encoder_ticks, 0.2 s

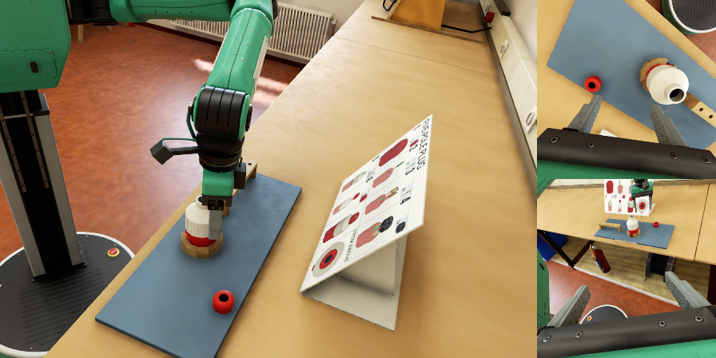R joints 17 71 17 140 -60 70 -12, 371 -232 366, 27 80 -54, 94 -34 -4, 110. L joints 106 40 -116 81 -75 77 -79, 683 287 160, 0 0 -100, -90 44 0, 72. Torso joints 771. Camera 1153 49 652, -65 47 -60, 50 86 13
2246,2855,2237,3640,1366,2846,1915,110,3252,2500,730,2974,1191,2919,1152,72,771

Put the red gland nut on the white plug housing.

2246,2855,2237,3640,1366,2846,1915,110,3249,2486,728,2952,1197,2918,1247,72,771
